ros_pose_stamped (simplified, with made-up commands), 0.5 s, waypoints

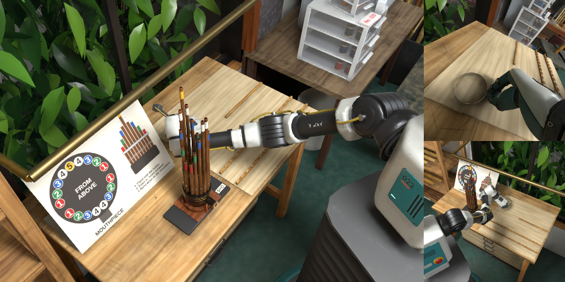R 292 -700 25, 11 -23 -97, -91 -42 0, 0, tips 15 39 124, 24 53 125, 7 53 125, -10 40 63, -21 40 58. Base. Camera 629 216 1136, -28 -58 -76, -90 43 0
pose: {position: {x: 0.2924, y: -0.7004, z: 0.0250}, orientation: {x: 0.837, y: -0.532, z: 0.108, w: 0.069}}
gripper: {position: 0.0000}
thumb: {thumb_x: 0.0154, thumb_y: 0.0392, thumb_z: 0.1239}
index: {index_x: 0.0238, index_y: 0.0532, index_z: 0.1255}
middle: {middle_x: 0.0068, middle_y: 0.0532, middle_z: 0.1250}
ring: {ring_x: -0.0096, ring_y: 0.0400, ring_z: 0.0631}
little: {little_x: -0.0210, little_y: 0.0396, little_z: 0.0577}
base: {forward: 0.0000, left: 0.0000, turn_left: 0.000}

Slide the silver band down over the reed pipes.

pose: {position: {x: 0.2900, y: -0.7040, z: 0.0585}, orientation: {x: 0.840, y: -0.526, z: 0.110, w: 0.069}}
thumb: {thumb_x: 0.0161, thumb_y: 0.0499, thumb_z: 0.1205}
index: {index_x: 0.0225, index_y: 0.0480, index_z: 0.1236}
middle: {middle_x: 0.0061, middle_y: 0.0488, middle_z: 0.1233}
ring: {ring_x: -0.0096, ring_y: 0.0399, ring_z: 0.0590}
little: {little_x: -0.0210, little_y: 0.0401, little_z: 0.0539}
base: {forward: 0.0001, left: 0.0001, turn_left: 0.000}
